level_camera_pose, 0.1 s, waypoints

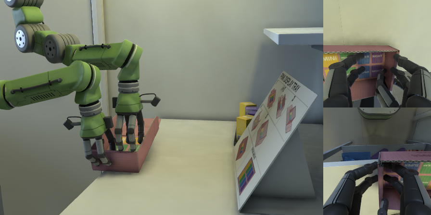R -175 372 1005, 15 99 9, 22 -12 97, 8, tips 18 -3 143, 18 21 145, -18 22 144, -18 -2 143. L -98 328 1043, 0 100 -4, -18 -4 -98, 67, tips 18 45 147, 18 -38 147, -18 -38 147, -18 42 147. Base. Camera 405, -1 21 98, 100 2 0
R456593501515599509522488597008t500500500i500500500m500500500r500500500 L476582511500600496482496402067t500500500i500500500m500500500r500500500 B500500500

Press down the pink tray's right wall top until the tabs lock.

R456593502515598511522486597044t501477503i500514502m500512502r500472502 L476585512499600500483500402054t502490501r500501500
